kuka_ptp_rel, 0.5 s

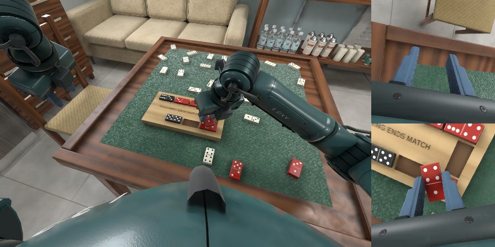R joints 55 22 -57 112 -130 100 47, 452 -30 68, 30 19 -93, 40 -92 -6, 26. L joints 112 71 -102 127 -103 99 132, 405 344 165, 27 31 -91, 95 -23 20, 41. Torso joints 255. Base. Head 5 50. Camera 106 7 443, 64 6 -77, 9 -100 0

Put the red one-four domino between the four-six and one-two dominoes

R: PTP_REL {A1 4.11, A2 1.02, A3 -4.33, A4 -3.02, A5 -2.54, A6 -0.09, A7 19.22}
R: GRIP(15.9)
L: PTP_REL {A1 0.10, A2 -0.02, A3 0.08, A4 -0.06, A5 0.13, A6 0.10, A7 -0.07}
